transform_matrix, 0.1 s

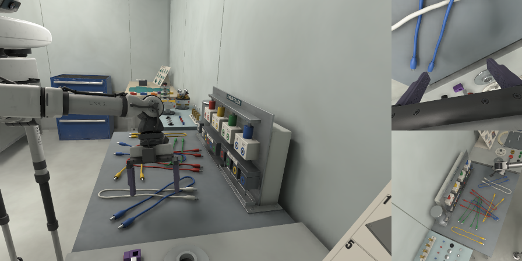R 767 -169 888, 18 -35 -92, 98 11 15, 110. Base. Camera 926 -680 1240, -10 94 -32, 99 13 5
matrix: -0.051 0.983 0.176 0.767 0.929 0.111 -0.353 -0.169 -0.367 0.146 -0.919 0.888; gripper: 0.110
base: 0.000 0.000 0.000

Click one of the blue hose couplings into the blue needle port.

matrix: 0.168 0.986 0.020 0.746 0.916 -0.149 -0.371 -0.189 -0.363 0.080 -0.928 0.876
